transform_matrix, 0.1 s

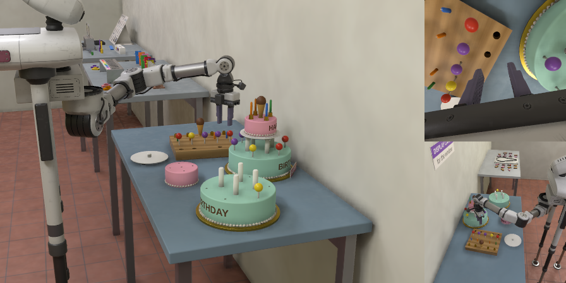R 783 159 145, -1 -1 -100, 55 -83 0, 40. Base. Camera 147 -1759 709, 28 91 -30, 96 -29 0
matrix: 0.833 0.553 -0.011 0.783 0.553 -0.833 -0.007 0.159 -0.013 0.000 -1.000 0.145; gripper: 0.040
base: 0.000 0.000 0.000

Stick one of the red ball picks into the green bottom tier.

matrix: 0.833 0.553 -0.006 0.815 0.553 -0.833 -0.002 0.204 -0.006 -0.001 -1.000 0.127
